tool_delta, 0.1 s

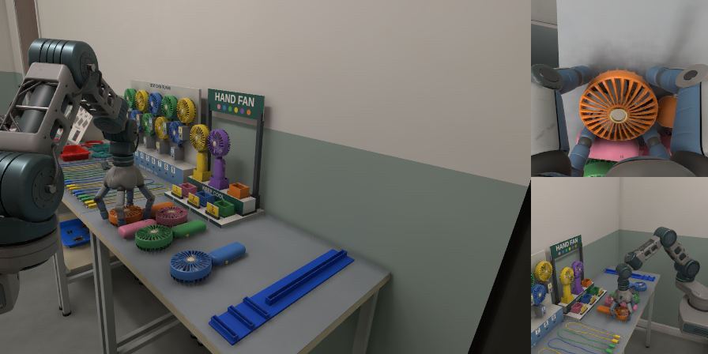R -400 437 919, 0 100 0, 98 0 20, 97, tips 0 -58 158, 57 0 157, 0 58 158, -58 0 157. Base. Camera 464, 2 30 95, 100 -7 0

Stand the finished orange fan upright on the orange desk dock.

R500500500500500500472t500515498i479500497m500479497r521500497
